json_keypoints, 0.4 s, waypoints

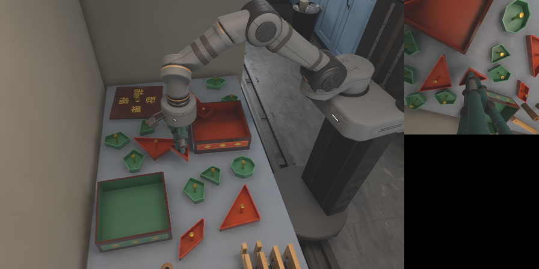R 650 5 100, 1 0 -100, -86 50 0, 12. Base. Camera 792 654 856, -22 -65 -73, -95 31 0
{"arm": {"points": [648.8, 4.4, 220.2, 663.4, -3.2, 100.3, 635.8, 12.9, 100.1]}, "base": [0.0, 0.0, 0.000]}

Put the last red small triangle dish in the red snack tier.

{"arm": {"points": [619.6, -11.9, 243.7, 634.4, -12.1, 123.8, 605.9, -9.9, 123.7]}, "base": [0.0, -0.2, 0.000]}
